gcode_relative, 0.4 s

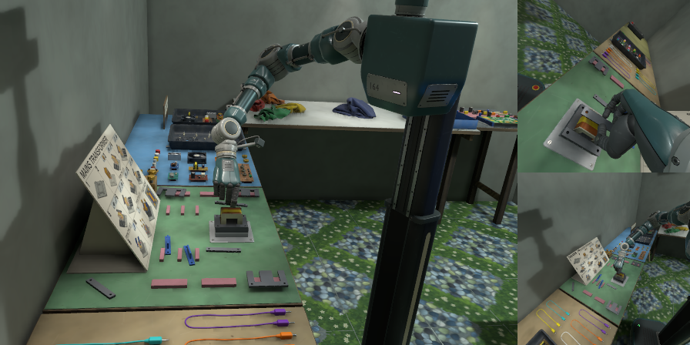R 372 -256 87, 1 0 -100, 34 94 1, 5, tips 18 32 107, 19 59 108, 6 45 63, -10 42 56, -22 42 51. Base. Camera 898 802 644, -47 -81 -35, -88 48 7

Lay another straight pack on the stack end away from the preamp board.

G91 G1 X-1.2 Y-0.2 Z-6.8 A0.0 B0.0 C-0.2 S0.0
